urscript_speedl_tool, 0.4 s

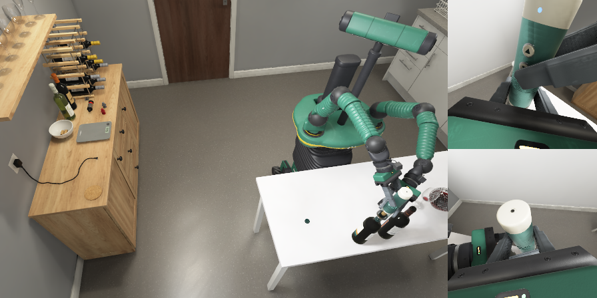R 742 1036 561, 42 66 -63, -83 0 -55, 47. L 731 1103 546, -66 40 -64, -70 0 71, 47. Base. Camera 1413, 1 78 63, 100 -1 0

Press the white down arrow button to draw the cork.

speedl(in_tool([0.000, 0.000, 0.000, 0.00, 0.00, 0.00]), a=5) # right
rq_move(168) # right
speedl(in_tool([0.000, 0.000, 0.000, 0.00, 0.00, 0.00]), a=5) # left
rq_move(169) # left
set_base([0.000, 0.000, 0.000])
